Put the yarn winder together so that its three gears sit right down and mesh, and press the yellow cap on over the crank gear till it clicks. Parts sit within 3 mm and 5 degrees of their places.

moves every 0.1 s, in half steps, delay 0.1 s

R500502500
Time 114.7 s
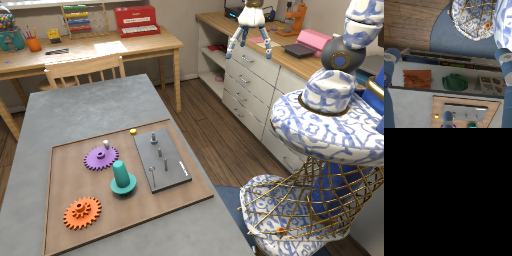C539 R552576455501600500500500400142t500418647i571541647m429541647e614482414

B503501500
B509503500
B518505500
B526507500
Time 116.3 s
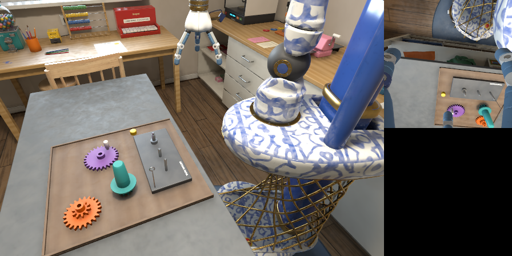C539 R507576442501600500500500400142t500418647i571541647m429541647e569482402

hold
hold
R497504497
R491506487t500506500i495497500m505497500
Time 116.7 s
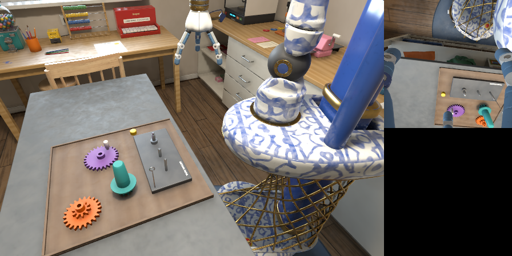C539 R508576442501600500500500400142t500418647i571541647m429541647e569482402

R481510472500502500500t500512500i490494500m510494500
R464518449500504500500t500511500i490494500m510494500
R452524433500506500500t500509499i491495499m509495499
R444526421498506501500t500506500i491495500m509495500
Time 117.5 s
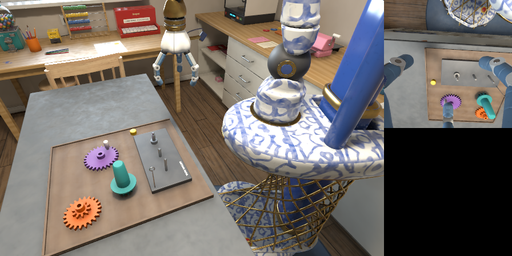C539 R489584416501600500493501400101t500437647i549528647m451528647e559482404

R439528412498506501500t500508500i490494500m510494500
R438528411498508501500t500508500i490494500m510494500
R439528412498508501500t500508500i490494500m510494500
R438528414498506501500t500509500i489494500m511494500
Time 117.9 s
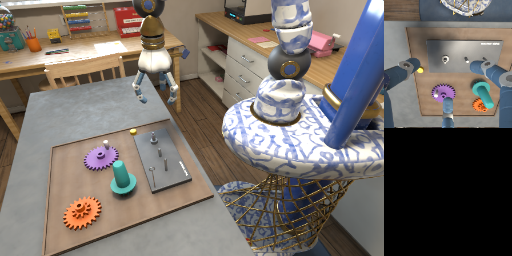C539 R473591394502600501487501401074t500449647i536521647m464521647e541487405

R438530414497506503500t500510500i489494500m511494500
R438530414497506503500t500512500i490494500m510494500
R439528412498506501500t500512500i495497500m505497500
R438528411498506501500t500512500i496498500m504498500
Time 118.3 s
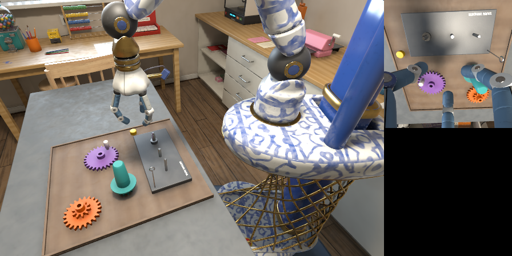C539 R462596377501600500483500402049t500460647i525515647m475515647e529492402

R438528414498506501500t500509500i499499500m501499500
R438528414498506501500t500506498i489494496m511494496
R438528414500506503500t500502500i499499500m501499500
R438528414500508503500t500503499i497498499m503498499
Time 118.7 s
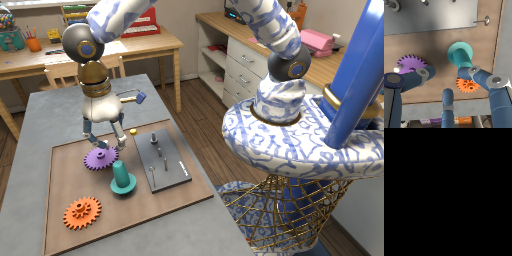C539 R448602358502600500478500402033t500471646i519511645m481511645e514503393

R436530415498508501500t500509498i492495497m508495497
R439538418498506501500t500502501i503502501m497502501
R444548424500506503500t500500501
R457564445
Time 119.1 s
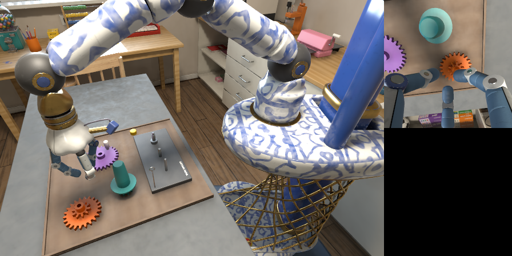C539 R435609339502600500473500404027t500476646i517510645m482510645e502520380

R473576466498502504500
R486566483
R493546495
R498524501
